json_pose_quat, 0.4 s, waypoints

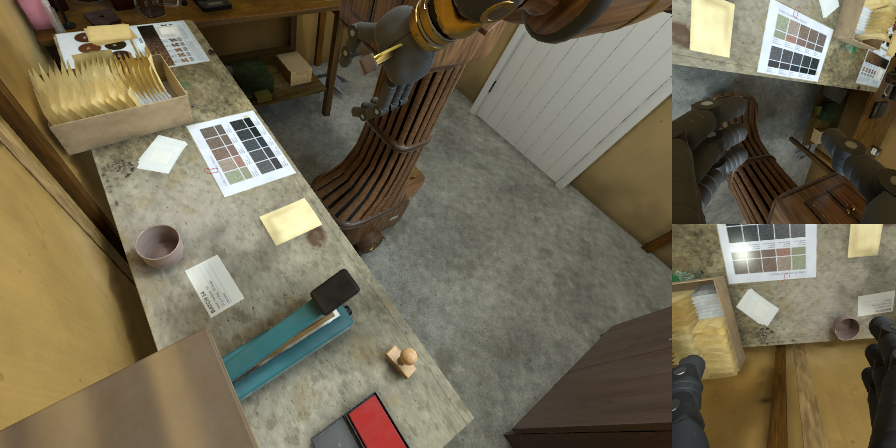R 664 43 475, 0 0 -100, 0 100 0, 126, tips 0 -75 145, 23 74 147, 0 74 147, -23 74 147. L 447 335 394, 11 -57 -82, 15 -80 58, 60, tips 0 40 145, 23 -38 146, 0 -38 146, -23 -38 146. Camera 770 696 687, -40 -41 -82, -84 53 15
{"right": {"position": [0.664, 0.043, 0.475], "rotation": [0.000, 0.000, -1.000, -0.001], "gripper": 0.126, "thumb": [0.000, -0.075, 0.145], "index": [0.023, 0.074, 0.147], "middle": [0.000, 0.074, 0.147], "ring": [-0.023, 0.074, 0.147]}, "left": {"position": [0.447, 0.335, 0.394], "rotation": [0.301, 0.949, 0.090, 0.028], "gripper": 0.060, "thumb": [0.000, 0.040, 0.145], "index": [0.023, -0.038, 0.146], "middle": [0.000, -0.038, 0.146], "ring": [-0.023, -0.038, 0.146]}}

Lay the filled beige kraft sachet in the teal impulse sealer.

{"right": {"position": [0.665, 0.044, 0.475]}, "left": {"position": [0.457, 0.290, 0.389], "rotation": [0.455, 0.876, 0.160, -0.010]}}
